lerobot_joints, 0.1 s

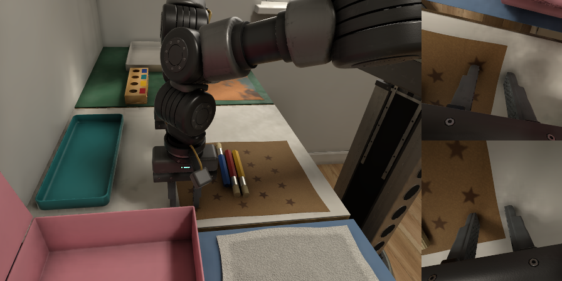R joints 94 11 -118 86 -63 6 -88, 548 -121 13, 0 0 -100, 96 -29 0, 34. L joints 92 -4 -120 61 -64 17 51, 596 42 13, 0 0 -100, 96 -29 0, 34. Torso joints 681. Base. Camera 741 424 441, -37 -73 -57, -91 42 6
{"right_j1.pos": 94.1, "right_j2.pos": 11.4, "right_j3.pos": -117.9, "right_j4.pos": 85.8, "right_j5.pos": -63.2, "right_j6.pos": 6.1, "right_j7.pos": -88.2, "right_grip.pos": 31, "left_j1.pos": 92.3, "left_j2.pos": -4.1, "left_j3.pos": -120.5, "left_j4.pos": 60.8, "left_j5.pos": -63.6, "left_j6.pos": 16.7, "left_j7.pos": 51.4, "left_grip.pos": 30, "t1.pos": 680.6, "forward.pos": 0.0, "left.pos": 0.0, "turn_left.pos": 0.0}

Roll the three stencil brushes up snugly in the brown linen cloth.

{"right_j1.pos": 93.9, "right_j2.pos": 11.4, "right_j3.pos": -117.9, "right_j4.pos": 85.7, "right_j5.pos": -63.0, "right_j6.pos": 5.9, "right_j7.pos": -88.1, "right_grip.pos": 31, "left_j1.pos": 92.2, "left_j2.pos": -4.2, "left_j3.pos": -120.5, "left_j4.pos": 60.7, "left_j5.pos": -63.5, "left_j6.pos": 16.7, "left_j7.pos": 51.3, "left_grip.pos": 31, "t1.pos": 680.0, "forward.pos": 0.1, "left.pos": 0.0, "turn_left.pos": 0.0}
